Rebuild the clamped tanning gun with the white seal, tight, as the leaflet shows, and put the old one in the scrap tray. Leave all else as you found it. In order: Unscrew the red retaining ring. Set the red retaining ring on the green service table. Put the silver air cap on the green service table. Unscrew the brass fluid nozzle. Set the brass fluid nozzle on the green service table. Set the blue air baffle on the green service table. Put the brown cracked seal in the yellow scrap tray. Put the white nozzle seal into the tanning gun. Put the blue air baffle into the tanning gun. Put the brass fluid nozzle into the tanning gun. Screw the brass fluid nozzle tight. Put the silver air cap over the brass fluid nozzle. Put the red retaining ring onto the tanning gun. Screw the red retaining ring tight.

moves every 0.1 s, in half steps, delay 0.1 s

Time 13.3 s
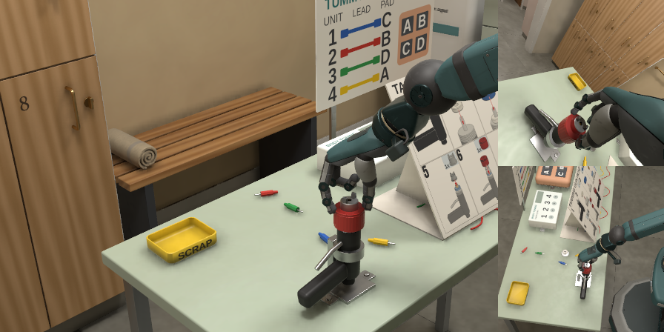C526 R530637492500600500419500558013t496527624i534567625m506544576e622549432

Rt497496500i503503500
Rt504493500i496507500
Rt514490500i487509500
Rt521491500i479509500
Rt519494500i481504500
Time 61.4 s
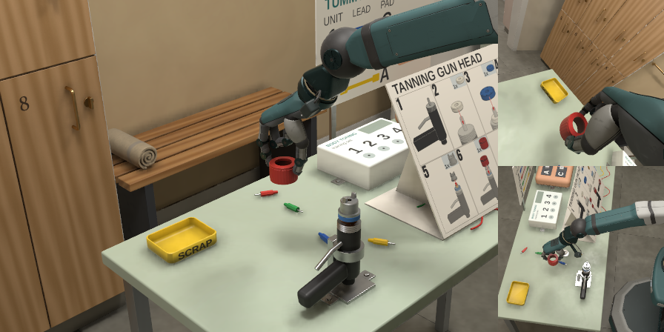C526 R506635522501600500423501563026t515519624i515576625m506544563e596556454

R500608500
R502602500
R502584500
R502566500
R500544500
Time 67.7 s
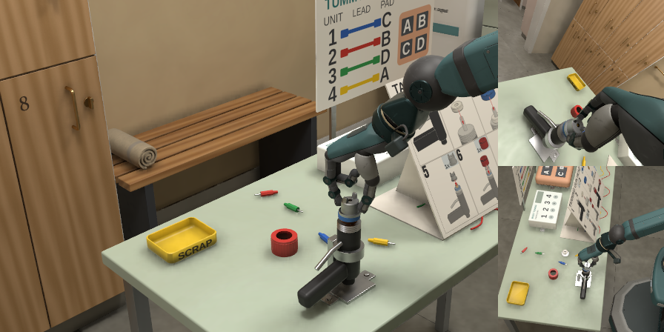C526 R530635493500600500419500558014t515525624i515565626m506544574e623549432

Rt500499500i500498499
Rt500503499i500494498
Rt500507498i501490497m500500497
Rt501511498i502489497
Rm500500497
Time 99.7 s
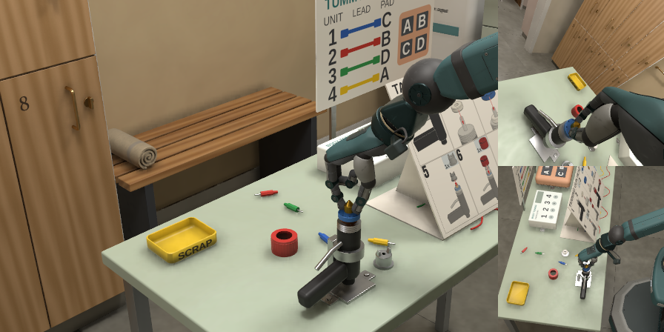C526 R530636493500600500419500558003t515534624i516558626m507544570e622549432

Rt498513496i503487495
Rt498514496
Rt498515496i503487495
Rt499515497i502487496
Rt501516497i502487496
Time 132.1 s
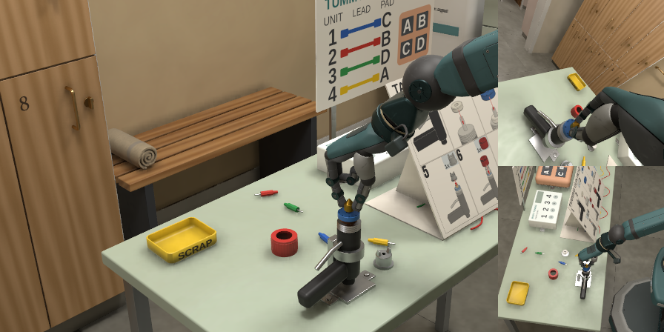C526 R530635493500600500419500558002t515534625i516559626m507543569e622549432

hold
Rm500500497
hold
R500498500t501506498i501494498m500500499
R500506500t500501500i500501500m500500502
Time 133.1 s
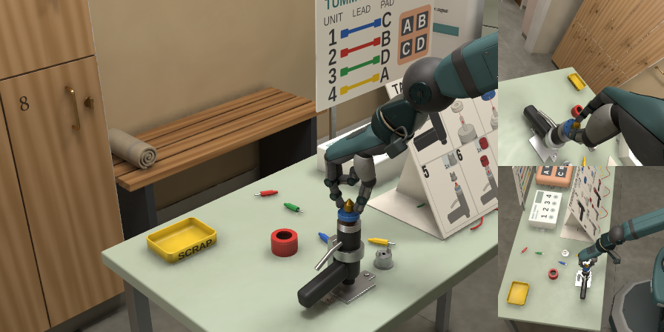C526 R530636493500600500419500558007t515531625i516562626m507544566e622549432

Rt500507500i500496500m499500507
Rt500507500i500496500
Rt500507500i500495500
Rt500505500i500495500m500500501
Rt500504500
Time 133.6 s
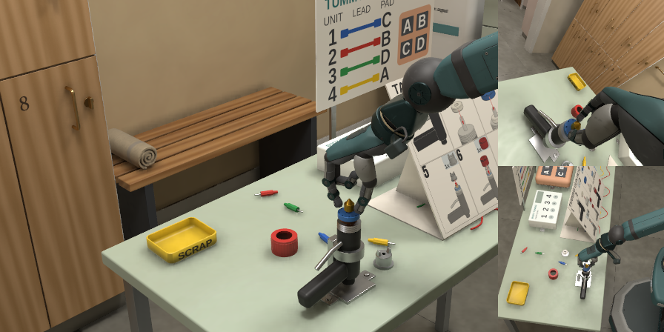C526 R530636493500600500419500558009t515530624i515566625m506544574e622549432

Rt500504500i500495500
Rt500499500i501495500
Ri501495500
Rt500503499i500498499
Rt500508498i500495498m500500499
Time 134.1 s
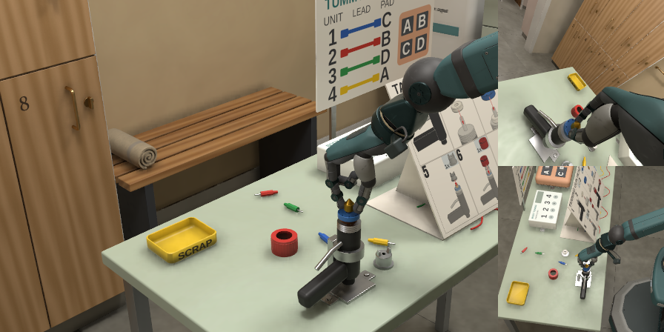C526 R530636493500600500419500558005t515532625i516559626m506544574e622549432

Rt501512497i501492497m500500497
Rt501512497i502490497
Rm500500497
Rm500500497
Rm500500497
Rm500500497
hold
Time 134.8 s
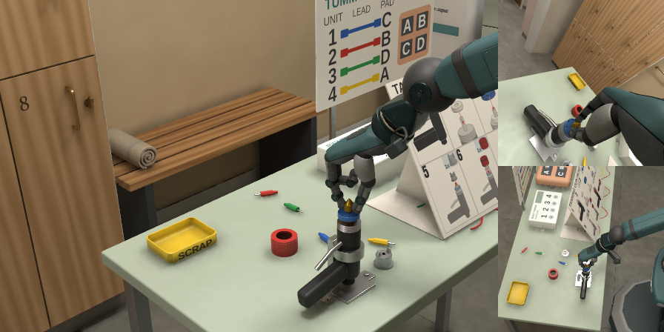C526 R530636493500600500419500558002t515534625i516559625m506544570e622549432

Rm500500497
hold
hold
Rm500500497
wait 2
Rm500501498
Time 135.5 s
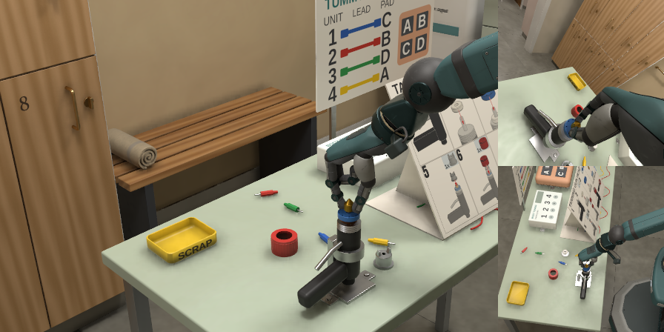C526 R530636493500600500419500558002t515534625i516559625m506544564e622549432

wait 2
Rt501509497i501491497m500500501
Rt500499500i500501500m500499502
Rt500495500i500505500m500499503
Rm500500503
Rm500500503
Rt501499500i499501500
Rm500500502
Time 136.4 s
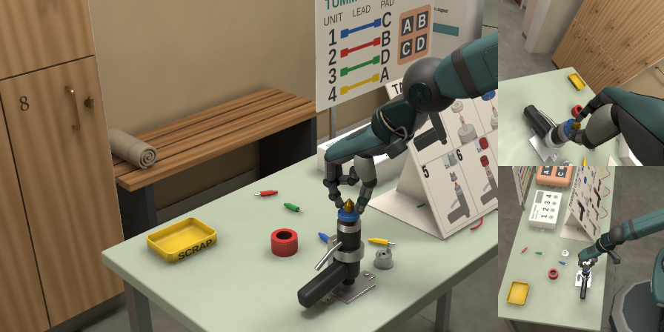C526 R530636493500600500419500558010t515529625i516564625m506544566e622549432

Rt501503500i499496500
Rt501509498i501491498
Rt501515497i502486497m500500501
Rt498514497i502486496
Rm500500501
Ri503488496
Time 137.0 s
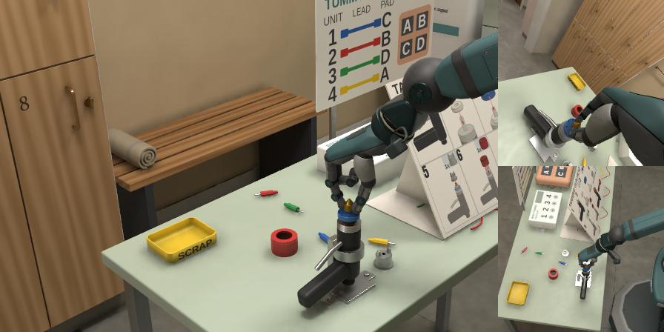C526 R530636493500600500419500558002t516534624i516559625m506544568e622549432

Rt498513496i503487496m500500501
Rt498514496i504487496
Rt498515497
Ri503487496
Rt501515497i501487496
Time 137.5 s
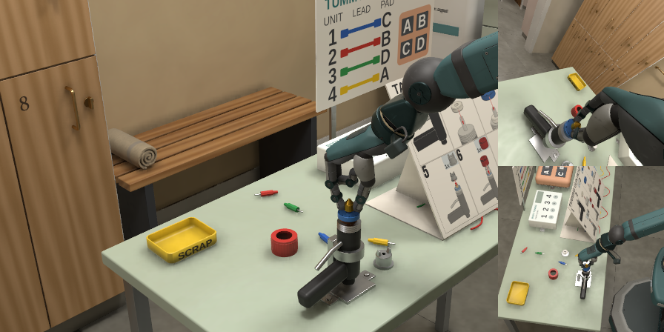C526 R530636493500600500419500558001t511535625i520558626m506544569e622549432

Rt503515497i501487496
Rt498503500i503498500
Rt496500500i504500500
Rt496499500i504502500
Rt498497499i501503499
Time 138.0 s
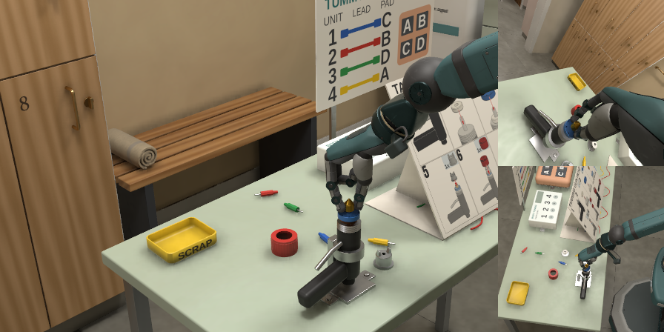C526 R530636493500600500419500558000t505537625i526555626m506544569e622549432

Rt504495500i497506500
Rt509493500i491507500
Rt512494500i489506500
Rt510498500i491501500
Rt506505499i496494499
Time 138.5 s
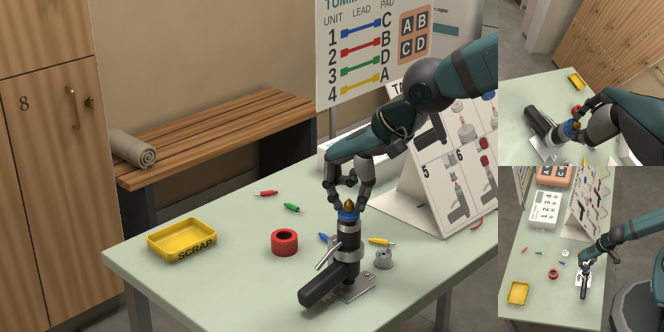C526 R530636493500600500419500558006t509532625i522562626m506544569e622549432

Rt502512497i500487497
Rt501515496i502485496
Rt498513497
hold
Rt498513497i503487496
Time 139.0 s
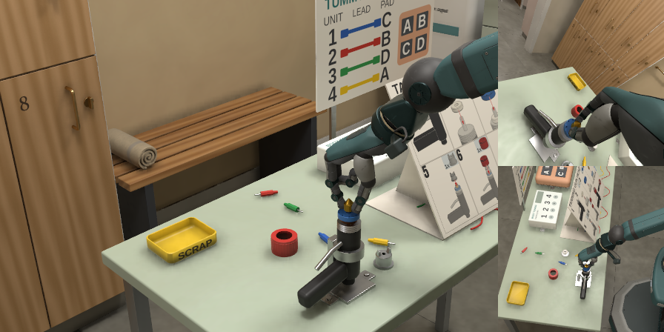C526 R530636493500600500419500558003t516534624i516559625m507544569e622549432

Rt498514496
Ri504487495
Rt499515496i503486495
Rt500515497i502486496
Rt502516497
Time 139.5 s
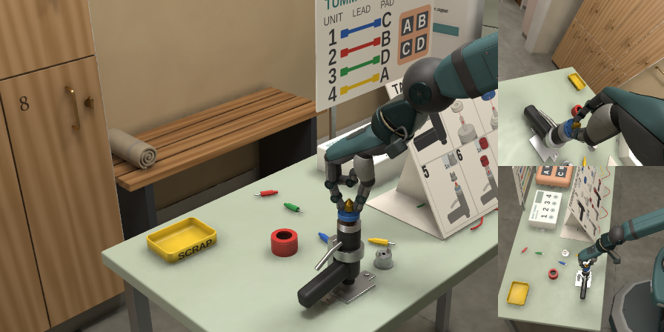C526 R530636493500600500419500558001t510535624i521557625m507544569e622549432

Ri499487496
Rt497501500i503499500
Rt496498500i505502500
Ri504504500
Rt501495500i499506500
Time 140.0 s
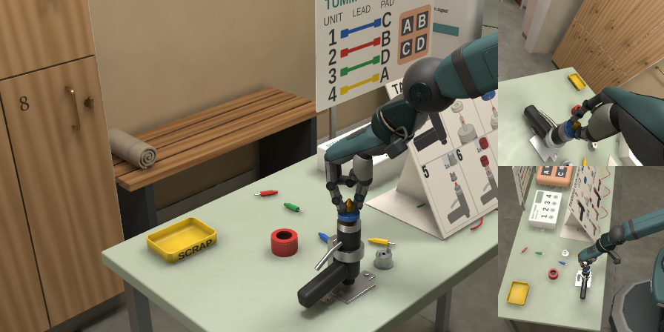C526 R530636493500600500419500558000t504538624i526555626m507544569e622549432

Rt507493500i493507500
Rt512493500i489506500
Rt512496500i490503500
Rt507502499i494497499
Rt504510498i499490498
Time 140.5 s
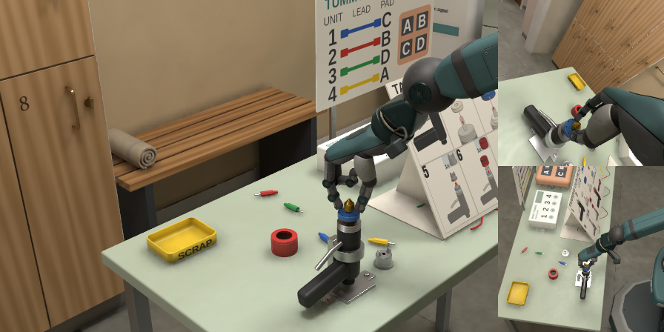C526 R530636493500600500419500558008t513530625i518563626m507544569e622549432

Rt501515497i501485496
Rt498513497i502487496
hold
Ri502487496
Rt499512497i502487496
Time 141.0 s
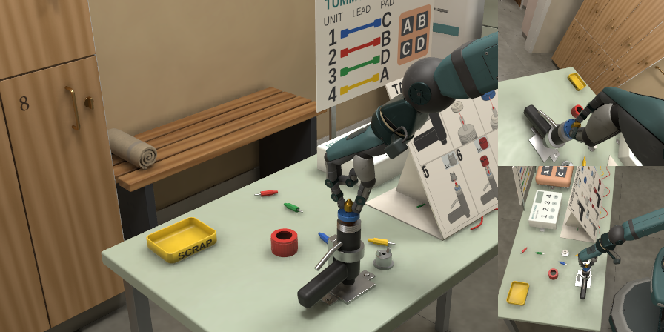C526 R530636493500600500419500558002t514534624i516559625m507544569e622549432

Rt500513497i503488496
hold
Rt500514496
Ri502487495
hold
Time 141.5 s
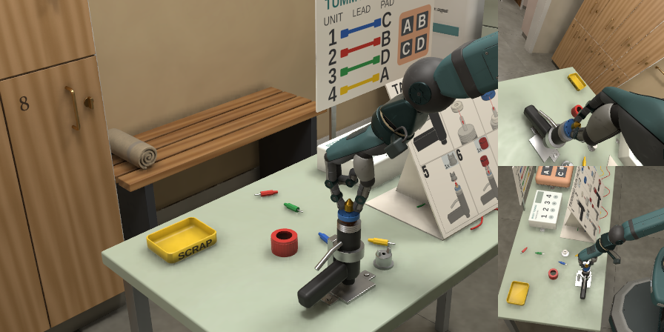C526 R530636493500600500419500558002t512534625i519558625m507544569e622549432

Rt499500500i502500500
Rt499497500i502503500
Rt499496500i502505500
Rt500497500i500504500
Rt503497500i497503500
